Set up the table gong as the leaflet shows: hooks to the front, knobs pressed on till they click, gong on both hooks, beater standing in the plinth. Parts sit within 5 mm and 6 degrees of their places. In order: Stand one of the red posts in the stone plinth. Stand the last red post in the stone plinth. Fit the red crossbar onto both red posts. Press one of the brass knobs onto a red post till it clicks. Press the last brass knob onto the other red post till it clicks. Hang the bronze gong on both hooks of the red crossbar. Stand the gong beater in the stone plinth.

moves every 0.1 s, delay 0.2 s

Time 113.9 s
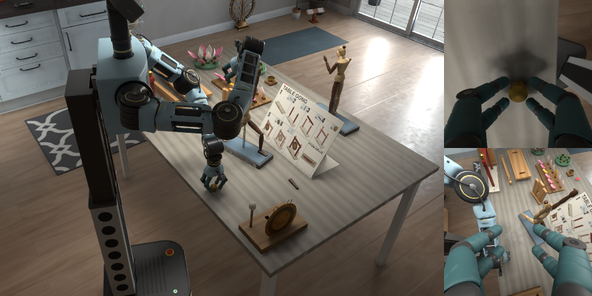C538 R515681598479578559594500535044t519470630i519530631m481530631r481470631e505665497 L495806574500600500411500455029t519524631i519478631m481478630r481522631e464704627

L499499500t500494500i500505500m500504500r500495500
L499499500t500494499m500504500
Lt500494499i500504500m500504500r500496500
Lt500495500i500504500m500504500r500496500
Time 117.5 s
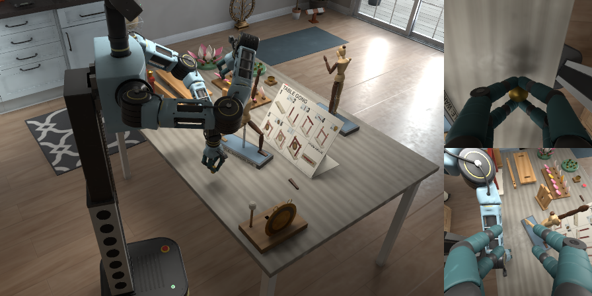C538 R507682610474578557591500542044t519470630i519530631m481530631r481470631e503665508 L492791591500600501422500438000t519506630i519494630m481494629r481507629e458696645

B465545571
B465545572
B466543570
B469540564
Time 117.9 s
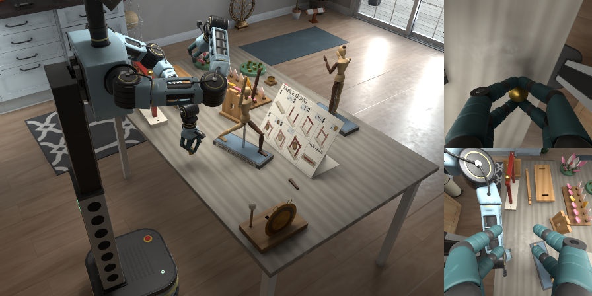C538 R473682646463578550580500559044t519470630i519530631m481530631r481470631e493665541 L463791624500600500436500423000t519506630i519494630m481494629r481507629e422696667

B473535555
B480528544
B486520530
B493510515
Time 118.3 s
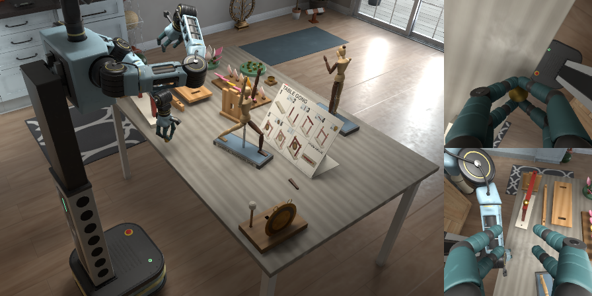C538 R438681669455578542568500573044t519470630i519530631m481530631r481470631e477665572 L433791646500600500451500413000t519506630i519494630m481494629r481507629e383696681

hold
hold
hold
hold
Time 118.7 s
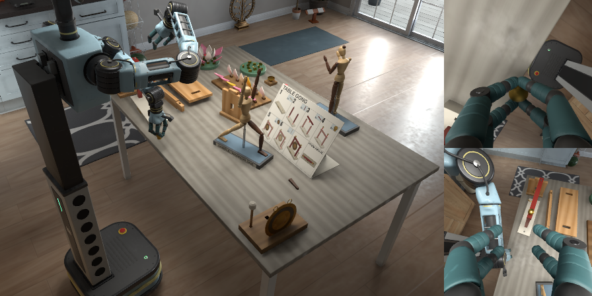C538 R431682673453578541565500576044t519470630i519530631m481530631r481470631e471666580 L426791650500600500455500411000t519506630i519494630m481494629r481507629e371696684

hold
L491488506500496500500
L487477511500491500500
L482464517500486500500
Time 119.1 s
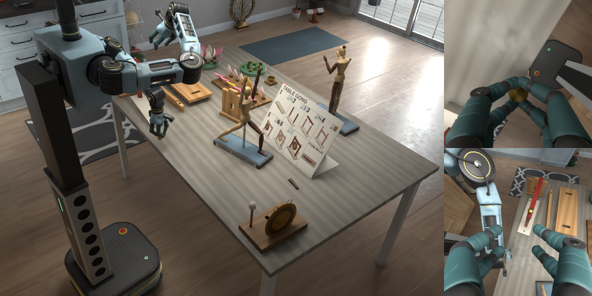C538 R431681673453578541565500576044t519470630i519530631m481530631r481470631e471665580 L426791650500600500455500411000t519506630i519494630m481494629r481507629e371696684

L478456521500482500500
L474450524500480500500
L472448526500479500500
L471448528500479500500
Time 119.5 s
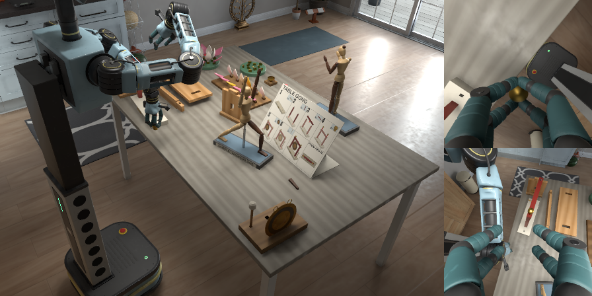C538 R432682673453578541565500576044t519470630i519530631m481530631r481470631e471665580 L420778656500600500472500404000t519506630i519494630m481494629r481507629e364690693

L471449531500479501500
L472451534500480501500
L473454537500481501500
L473458541500482501500
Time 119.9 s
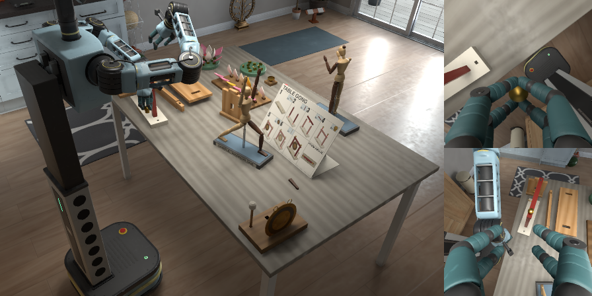C538 R431681673453578541565500576044t519470630i519530631m481530631r481470631e471665580 L410760667501600500497500400000t519506630i519494630m481494629r481507629e350681703

L474461544500484501500
L474465548500486501500
L475469551500487500500
L476473554500488500500
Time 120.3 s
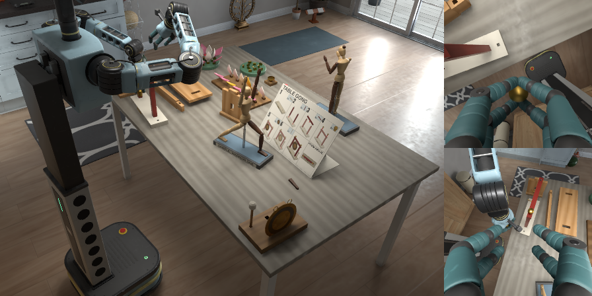C538 R431682673453578541565500576044t519470630i519530631m481530631r481470631e471665580 L401745682501600500518500402000t519506630i519494630m481494629r481507629e333672708

L477477556500490501500
L479482558501492501500
L480486559501494501500
L481488560501495500500
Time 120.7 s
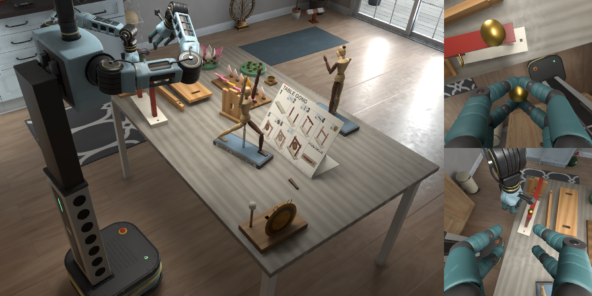C538 R431681673453578541565500576044t519470630i519530631m481530631r481470631e471665580 L392736702501600500531499405000t519506630i519494630m481494629r481507629e318667708

L481489560500495500500
L481489560501495500500e495495499
L481489560501495500500e502494501
L481489560501496500500
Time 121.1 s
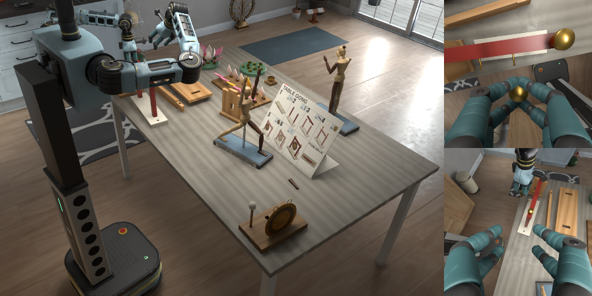C538 R431682673453578541565500576044t519470630i519530631m481530631r481470631e471665580 L385732724501600499538499407000t519506630i519494630m481494629r481507629e311665706

L482489560501496500500
L483491557501496501500
L484493551502496501500
L488500537
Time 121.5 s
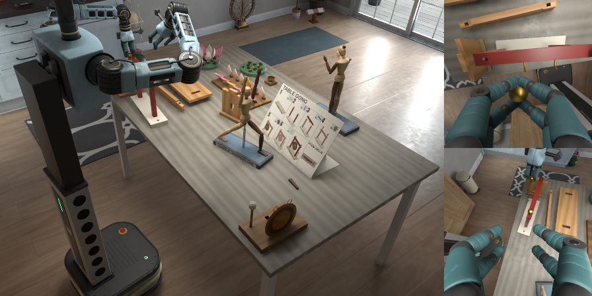C538 R431682673453578541565500576044t519470630i519530631m481530631r481470631e471665580 L379729746501600499543499410000t519506630i519494630m481494629r481507629e312664707

L492508523502498500500
L497508510
L499504502
hold
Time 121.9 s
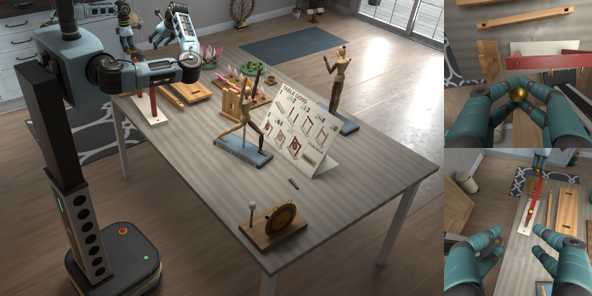C538 R431682674453578541565500576044t519470630i519530631m481530631r481470631e471665580 L375730759500600500546500411000t519506630i519494630m481494629r481507629e317664708

hold
L500499498
hold
hold
L501499497
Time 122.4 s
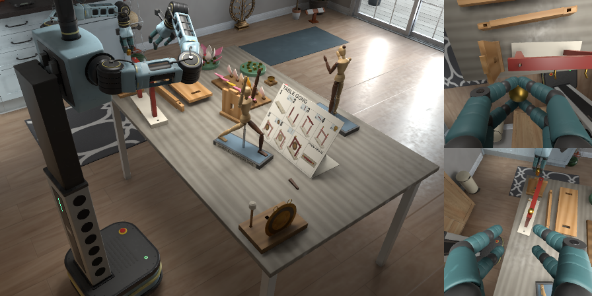C538 R431682673453578541565500576044t519470630i519530631m481530631r481470631e471665580 L375730760500600501546500411000t519506630i519494630m481494629r481507629e318665708

hold
L501498496
hold
hold
hold
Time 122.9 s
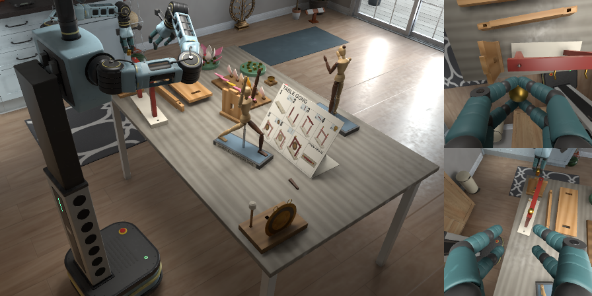C538 R431682673453578541565500576044t519470630i519530631m481530631r481470631e471665580 L375730759500600501546500411000t519506630i519494630m481494629r481507629e318665708

L508501502
L516504505499500501500
L520506507
L518505506
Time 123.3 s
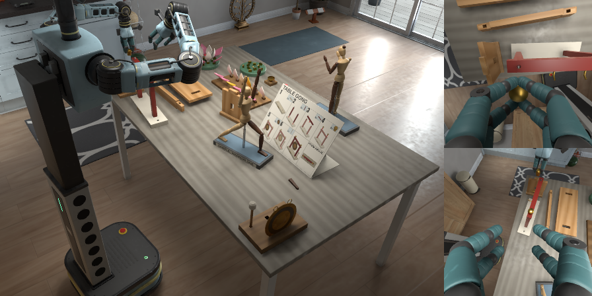C538 R431681673453578541565500576044t519470630i519530631m481530631r481470631e471665580 L376731760500600500546500411000t519506630i519494630m481494629r481507629e318665708

L511504504
L504503501
L500503499
L499504497
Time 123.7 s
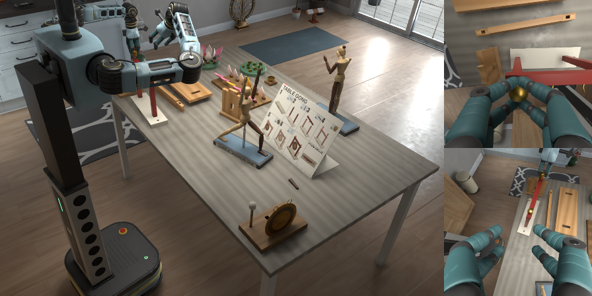C538 R432682674453578541565500576044t519470630i519530631m481530631r481470631e471665580 L382733762499600499546500411000t519506630i519494630m481494629r481507629e328666709

L500505497
L500507498
L500505498
hold
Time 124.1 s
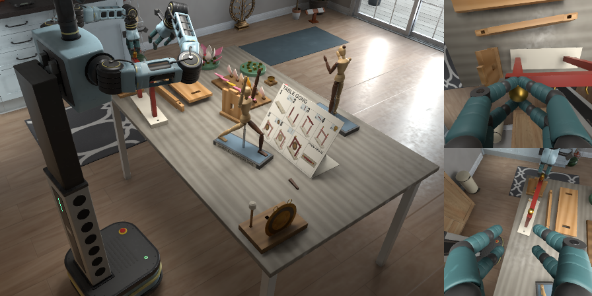C538 R431681673453578541565500576044t519470630i519530631m481530631r481470631e471665580 L382735762500600500546500411000t519506630i519494630m481494629r481507629e328667709

hold
hold
hold
hold
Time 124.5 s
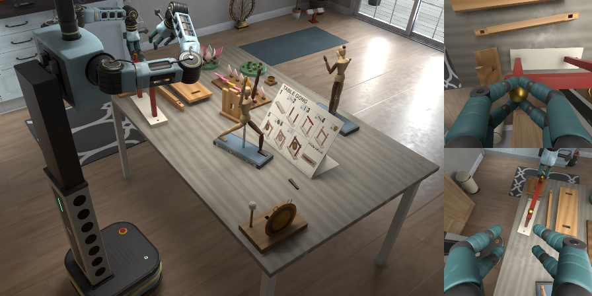C538 R431682673453578541565500576044t519470630i519530631m481530631r481470631e471665580 L382737762499600499546500411000t519506630i519494630m481494629r481507629e329668709

hold
L500498498
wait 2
L499504497
L500509497
L500513498
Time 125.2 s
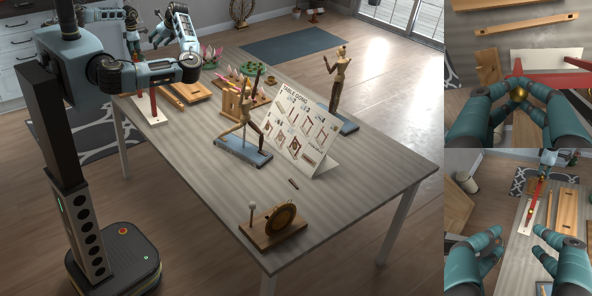C538 R431682673453578541565500576044t519470630i519530631m481530631r481470631e471665580 L382737762500600500546500411000t519506630i519494630m481494629r481507629e329668709

L499514498
L499515498
hold
hold
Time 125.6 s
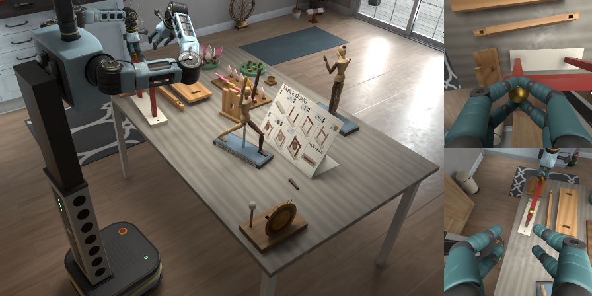C538 R431681672453578541565499576044t519470630i519530631m481530631r481470631e471665580 L382738762500600500546500411000t519506630i519495630m481495629r481507629e329669709

R500501504 L498513502
hold
L498512500
hold
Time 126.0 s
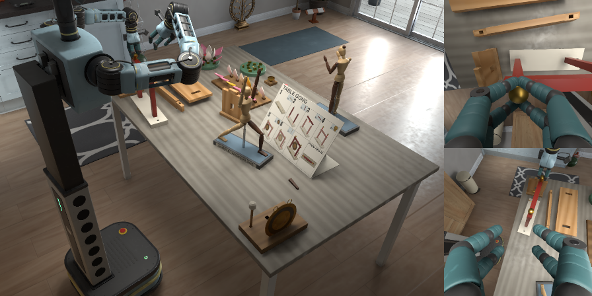C538 R431681673453578541565500576044t519470630i519530631m481530631r481470631e471665581 L383739762500600500546500411000t519506630i519495630m481495628r481507629e330669709

L498510500
L498505500
L498500500
L498496500
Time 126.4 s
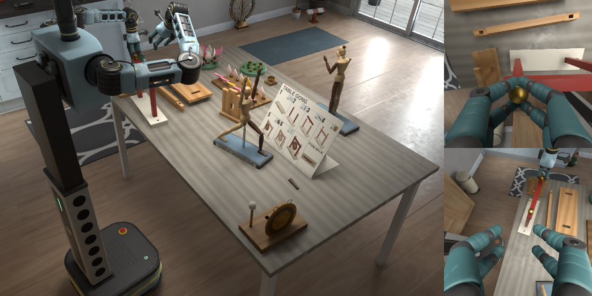C538 R432681672453578541565499576044t519470630i519530631m481530631r481470631e471665581 L383739762500600500546500411000t519506630i519495630m481495628r481507629e330669709

L499494499
L499494497
L499494496
hold
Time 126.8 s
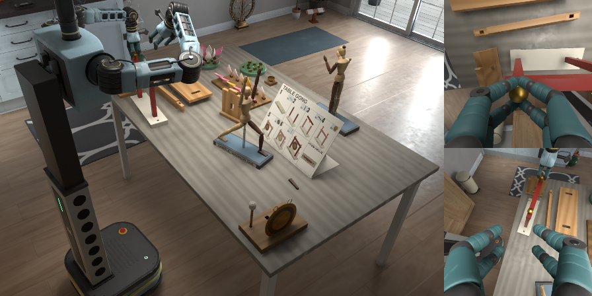C538 R431682674453578541565500576044t519470630i519530631m481530631r481470631e471665580 L382738763500600499546500411000t519506630i519494630m481495629r481507629e329669709

hold
hold
L500499499
L500501499
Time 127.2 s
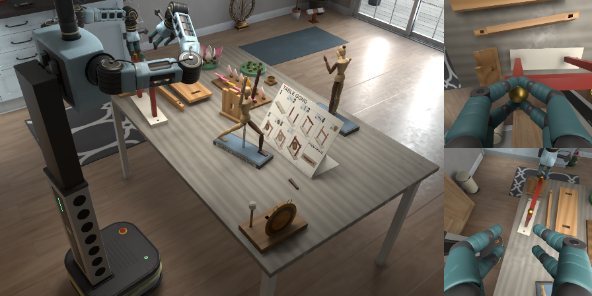C538 R431681673453578541565500576044t519470630i519530631m481530631r481470631e471665580 L382737762500600500546500411000t519506630i519494630m481495629r481507629e328668709

L499503498m500513493r500486493
L499503497t499496497i500509495m500506496r500493496
Lt499509500i500493499m500492500r500507500
Lt499518501i500482501m500482502r500517502
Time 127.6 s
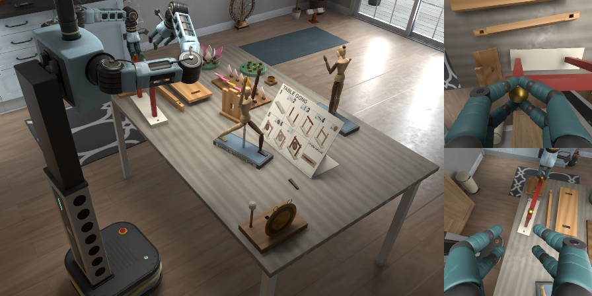C538 R431682674453578541565500576044t519470630i519530631m481530631r481470631e471665580 L382738763500600500546500411000t519506630i519494630m481495629r481507629e329668709

Lt499519502i500480502m500480503r500519503
Li500481501m500481502r500514502
Lt500504500r500506500
Li500497500m500497500
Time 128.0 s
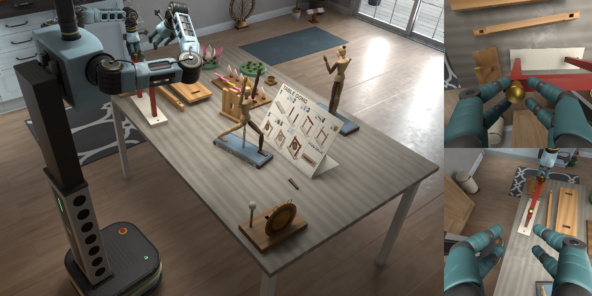C538 R431682673453578541565500576044t519470630i519530631m481530631r481470631e471665580 L382739762500600500546500411028t518523631i519479631m481479631r481522631e329669709

Li500502500m500502500
hold
hold
hold
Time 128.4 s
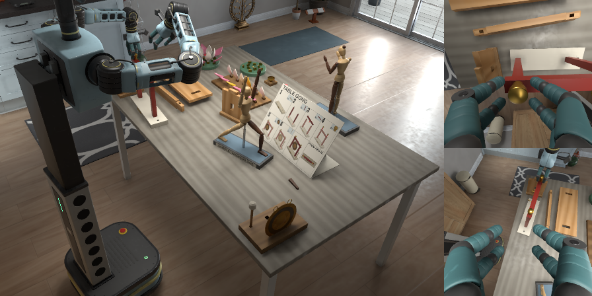C538 R431682674453578541565500576044t519470630i519530631m481530631r481470631e471665580 L382739762500600500546500411035t518525631i519473631m481473631r481525631e329669709

hold
hold
hold
hold
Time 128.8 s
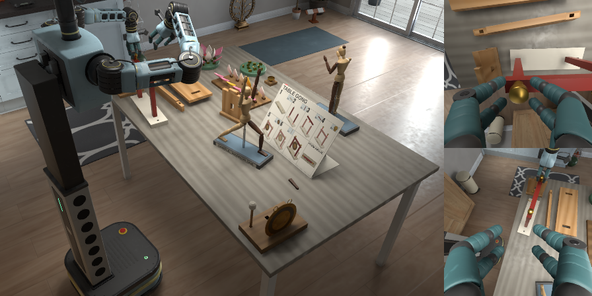C538 R431682673453578541565500576044t519470630i519530631m481530631r481470631e471665580 L382739762500600500546500411034t518525631i519475631m481475631r481525631e329669709

hold
hold
hold
hold
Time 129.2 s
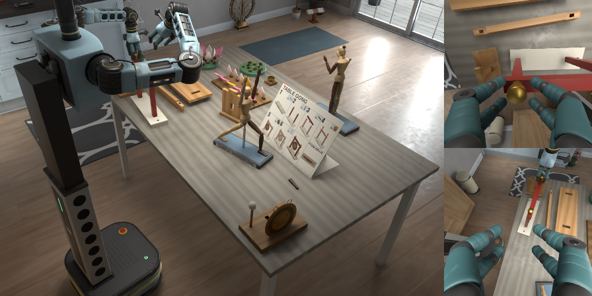C538 R431682673453578541565500576044t519470630i519530631m481530631r481470631e471665580 L382739762500600500546500411034t518525631i519475631m481475631r481525631e329669709

hold
hold
hold
hold
L500486498
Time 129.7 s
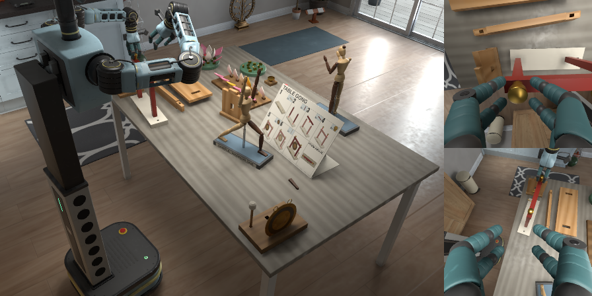C538 R431682673453578541565500576044t519470630i519530631m481530631r481470631e471665580 L382739762500600500546500411034t518525631i519475631m481475631r481525631e329669709

L499472498
L495456500502501496500
L490446502503502493500
L484440505505503488500
